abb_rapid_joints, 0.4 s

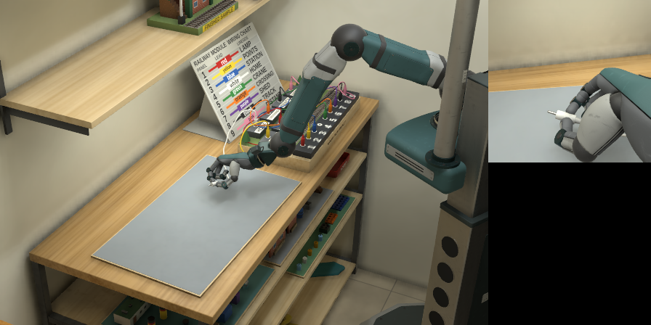R joints -56 60 98 -37 60, 414 583 877, -13 74 -66, 98 20 3, 1, tips 18 34 106, 19 55 108, 7 45 63. Torso joints 697. Base. Camera -1200 1541 2102, 71 -47 -52, -55 -84 0
MoveAbsJ [-55.6,60.4,97.6,-37.3,60.4], vmax, fine, tool0;
g_MoveTo 0.8;
Set_thumb [18.0,34.2,106.4];
Set_index [18.6,55.3,107.8];
Set_middle [6.8,44.6,63.0];
Set_torso [697.2];
Set_base [0.0,0.0,0.0];

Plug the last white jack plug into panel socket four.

MoveAbsJ [-52.8,44.3,106.7,-30.7,34.8], vmax, fine, tool0;
g_MoveTo 0.3;
Set_thumb [18.8,41.3,102.2];
Set_index [20.6,48.2,103.7];
Set_middle [6.8,44.6,62.9];
